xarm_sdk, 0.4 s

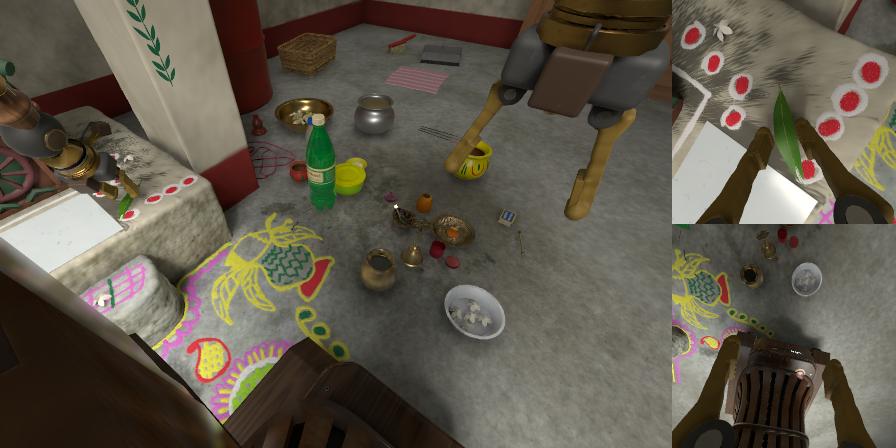R 427 49 369, 0 0 -100, 0 -100 0, 100. L 230 726 137, 27 33 -90, 72 -70 -4, 28. Camera 144 49 548, 53 42 -74, 61 -79 -1
right.set_servo_cartesian([427.4, 49.5, 368.6, 180.0, 0.2, 0.0])
right.set_gripper_position(850)
left.set_servo_cartesian([230.5, 725.5, 136.6, -177.6, -25.3, 44.7])
left.set_gripper_position(235)

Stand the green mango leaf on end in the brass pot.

right.set_servo_cartesian([427.4, 49.5, 368.4, 180.0, 0.1, 0.0])
left.set_servo_cartesian([219.2, 723.0, 129.3, -178.1, -25.2, 45.0])
